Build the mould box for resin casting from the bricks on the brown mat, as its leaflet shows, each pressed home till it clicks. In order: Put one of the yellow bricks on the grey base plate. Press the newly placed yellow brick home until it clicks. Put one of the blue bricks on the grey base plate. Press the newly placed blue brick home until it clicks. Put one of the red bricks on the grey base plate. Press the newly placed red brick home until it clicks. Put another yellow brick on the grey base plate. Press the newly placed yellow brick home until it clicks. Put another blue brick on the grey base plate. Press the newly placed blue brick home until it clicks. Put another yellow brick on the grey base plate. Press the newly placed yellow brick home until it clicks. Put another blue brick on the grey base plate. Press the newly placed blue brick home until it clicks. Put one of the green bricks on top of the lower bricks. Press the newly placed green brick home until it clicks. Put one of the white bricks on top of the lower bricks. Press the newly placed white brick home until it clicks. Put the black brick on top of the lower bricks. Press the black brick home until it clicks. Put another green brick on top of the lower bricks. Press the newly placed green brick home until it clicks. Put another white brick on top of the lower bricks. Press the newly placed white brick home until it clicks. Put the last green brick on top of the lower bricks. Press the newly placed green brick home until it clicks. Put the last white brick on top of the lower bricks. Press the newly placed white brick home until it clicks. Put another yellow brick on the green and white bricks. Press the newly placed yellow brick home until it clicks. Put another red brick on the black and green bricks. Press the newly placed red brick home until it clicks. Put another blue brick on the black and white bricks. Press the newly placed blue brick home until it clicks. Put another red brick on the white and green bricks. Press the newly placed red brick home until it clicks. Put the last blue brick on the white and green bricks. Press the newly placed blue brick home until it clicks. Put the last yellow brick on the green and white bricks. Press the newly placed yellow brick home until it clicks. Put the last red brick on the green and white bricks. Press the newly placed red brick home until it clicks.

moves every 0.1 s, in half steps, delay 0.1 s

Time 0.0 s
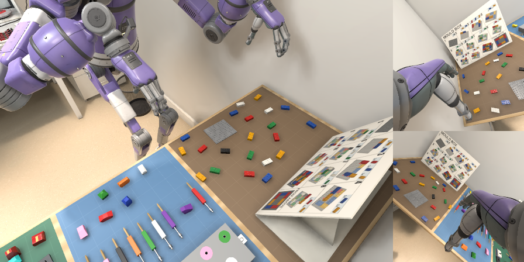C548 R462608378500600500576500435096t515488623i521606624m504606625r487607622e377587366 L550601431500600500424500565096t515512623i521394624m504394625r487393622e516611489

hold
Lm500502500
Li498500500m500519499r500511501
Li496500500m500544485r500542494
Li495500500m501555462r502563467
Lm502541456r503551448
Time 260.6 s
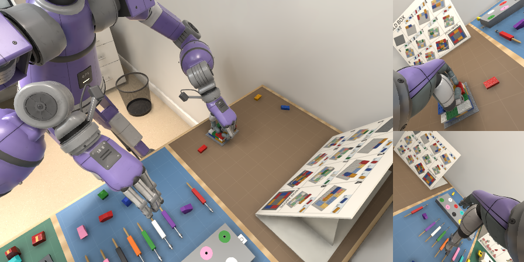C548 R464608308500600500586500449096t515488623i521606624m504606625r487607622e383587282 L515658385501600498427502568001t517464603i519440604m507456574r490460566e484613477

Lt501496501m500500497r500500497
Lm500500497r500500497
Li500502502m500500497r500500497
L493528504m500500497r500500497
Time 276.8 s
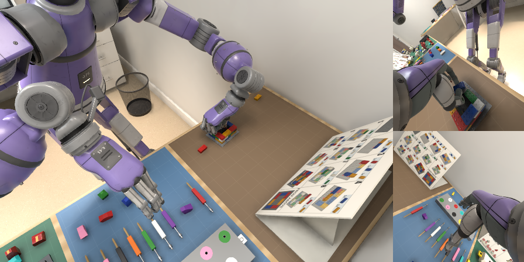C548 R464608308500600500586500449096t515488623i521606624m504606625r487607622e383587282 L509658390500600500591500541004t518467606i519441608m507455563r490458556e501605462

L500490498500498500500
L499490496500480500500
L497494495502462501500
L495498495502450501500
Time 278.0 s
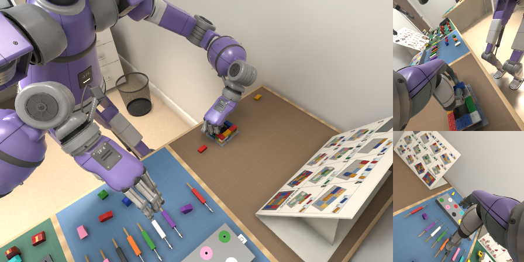C548 R464608308500600500586500449096t515488623i521606624m504606625r487607622e383587282 L508657389499600501570500571004t518467606i519441608m507455563r490458556e498605469

L503510495
L501508498t502493497i501508495r500499499
L500508498
L500508500
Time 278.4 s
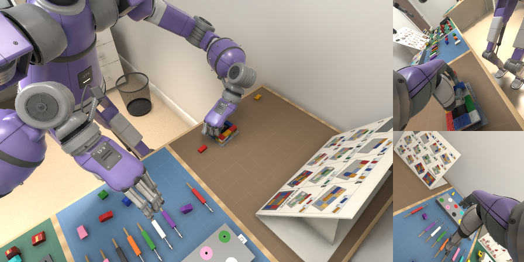C548 R464608308500600500586500449096t515488623i521606624m504606625r487607622e383587282 L509659388499600500570500571004t518467606i519441608m507455563r490457556e497606469

L500506500
L500500500
L500492500
hold
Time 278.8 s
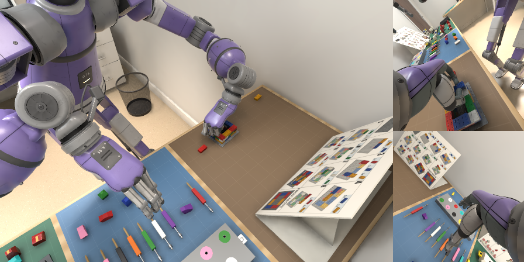C548 R464608308500600500586500449096t515488623i521606624m504606625r487607622e383587282 L509659388499600500570500571004t519467606i519441608m507455563r490457555e497606469

hold
hold
L500502500497502495500e502492508
L502504500492504492500
L502504500492502494500
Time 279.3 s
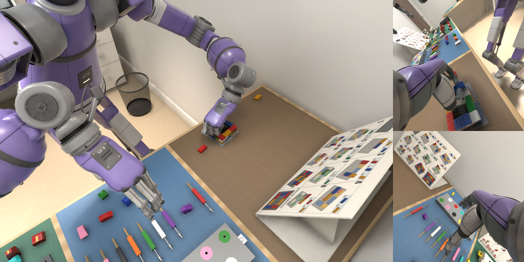C548 R464608308500600500586500449096t515488623i521606624m504606625r487607622e383587282 L509658388502600499571500571004t519467606i519441608m507455563r490457555e497604470

L500506500
hold
hold
L500502500
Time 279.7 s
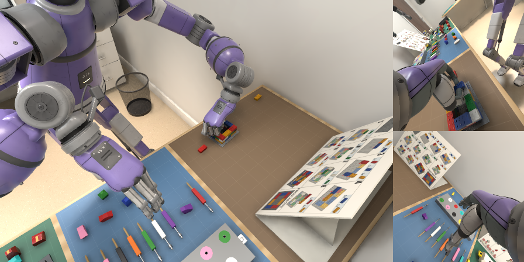C548 R464608308500600500586500449096t515488623i521606624m504606625r487607622e383587282 L509659388503600496571500570004t519467606i519441608m507455563r490457555e497605471

hold
hold
hold
L500498498
L500496498500500498500
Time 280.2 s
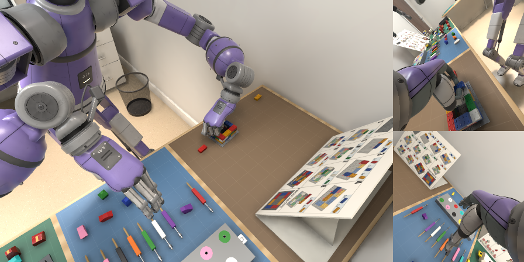C548 R464608308500600500586500449096t515488623i521606624m504606625r487607622e383587282 L509659388503600496571500570004t519467606i519441608m507455563r490457555e497605470

L500500498
L500504500
L500508500
hold
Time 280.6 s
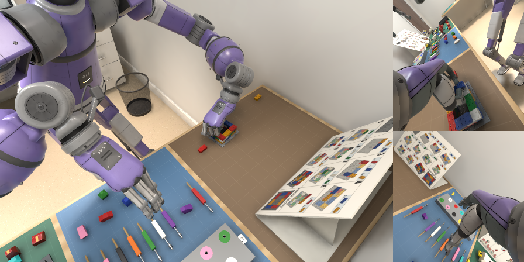C548 R464608308500600500586500449096t515488623i521606624m504606625r487607622e383587282 L509659388504600496571500570004t519467606i519441608m507455563r490457555e497605471

L500500500
L500494500
L500492500
hold
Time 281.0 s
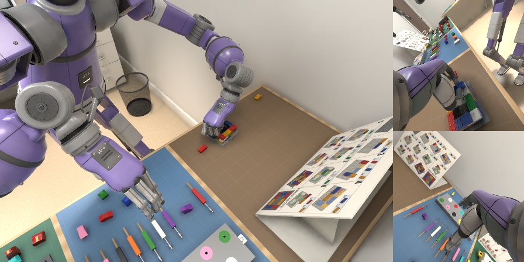C548 R464608308500600500586500449096t515488623i521606624m504606625r487607622e383587282 L509658388504600496571500570004t519467606i519441608m507455563r490457555e497605471

hold
hold
L500502498500498500500
L501502498500496500500
L500506498
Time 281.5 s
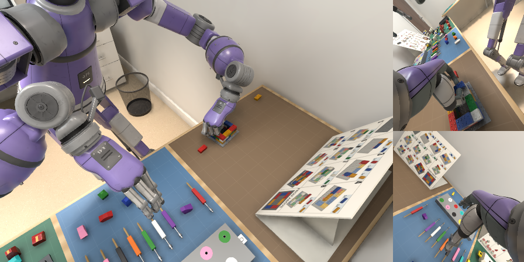C548 R464608308500600500586500449096t515488623i521606624m504606625r487607622e383587282 L509658388504600496570500571004t519467606i519441608m507455563r490457555e497605471

L500508498
L500508500
L500506500
L500500500
L500494500
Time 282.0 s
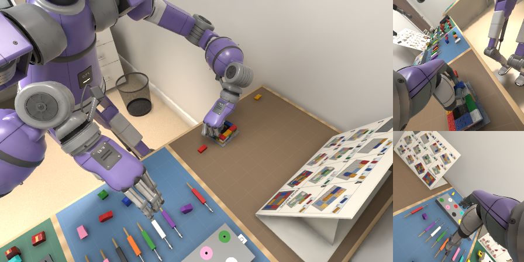C548 R464608308500600500586500449096t515488623i521606624m504606625r487607622e383587282 L509659387504600496570500572004t519467606i519441608m507455563r490457555e497605471

hold
L500496500
L500498500
hold
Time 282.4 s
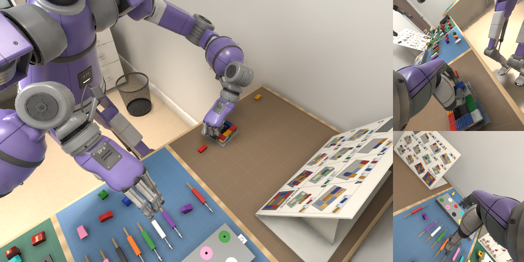C548 R464608308500600500586500449096t515488623i521606624m504606625r487607622e383587282 L509658387504600496570500572004t519467606i519441608m507455563r490457555e497605471

hold
hold
L500500500498502499500
L502502500
L502506500
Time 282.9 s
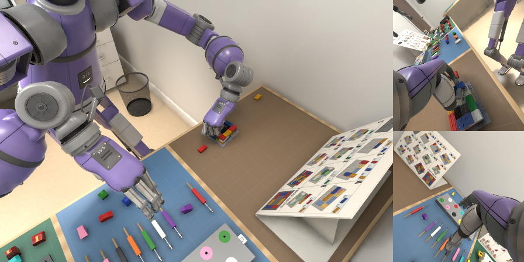C548 R464608308500600500586500449096t515488623i521606624m504606625r487607622e383587282 L509658387505600495571500571004t519467606i519441608m507455563r490457555e497605471

L500508498
L498508500t499493497
L500506500
L500500500
